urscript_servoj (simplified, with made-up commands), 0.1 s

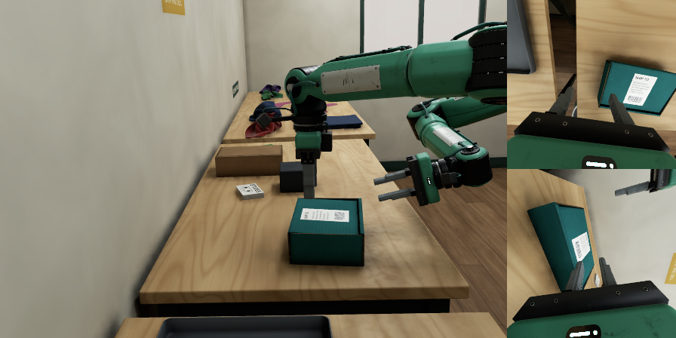R joints 68 20 -99 117 -10 -98 7, 583 0 942, 97 0 -26, 26 0 97, 30. L joints 102 24 -107 67 105 -82 40, 736 169 1001, 0 -1 -100, 0 -100 1, 70. Torso joints 625. Base. Camera 660 1161 1316, 18 -95 -26, -98 -18 -5
right: servoj([1.1835, 0.3445, -1.7284, 2.0406, -0.1807, -1.7152, 0.1225])
right: rq_move(185)
left: servoj([1.7723, 0.4136, -1.8721, 1.1640, 1.8287, -1.4387, 0.7066])
left: rq_move(94)
set_torso([0.625])
set_base([0.000, 0.000, 0.0000])

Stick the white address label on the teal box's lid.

halt
